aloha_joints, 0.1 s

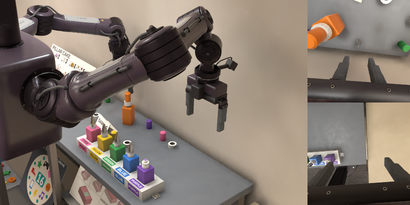R joints 146 50 -139 104 -82 31 131, 464 -320 308, 0 0 -100, 0 -100 0, 110. L joints 94 37 -108 62 -68 5 119, 641 307 114, 17 1 -98, -4 100 0, 40. Torso joints 806. Base. Camera -328 -1072 920, 56 69 -46, 78 -63 0
[1.632, 0.649, -1.890, 1.088, -1.185, 0.083, 2.079, 0.36, 2.553, 0.876, -2.417, 1.808, -1.431, 0.544, 2.284, 1.00, 0.806, 0.000, 0.000, 0.000]

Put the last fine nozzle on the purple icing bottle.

[1.530, 0.614, -1.832, 1.048, -1.169, -0.036, 2.400, 0.36, 2.554, 0.876, -2.417, 1.809, -1.431, 0.544, 2.284, 1.00, 0.806, 0.000, 0.000, 0.000]
